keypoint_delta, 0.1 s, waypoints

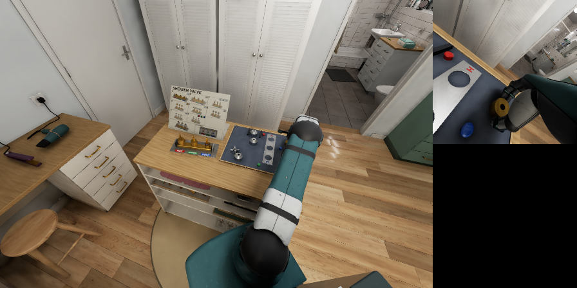R 462 742 748, 0 100 -1, 47 0 88, 45, tips 15 17 124, 24 77 126, 6 77 125. Base. Head -21 46. Camera 774, 0 71 70, 100 1 0

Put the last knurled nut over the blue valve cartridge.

R501500500501499506495500492t500504500i500495500m500495500 B500500500
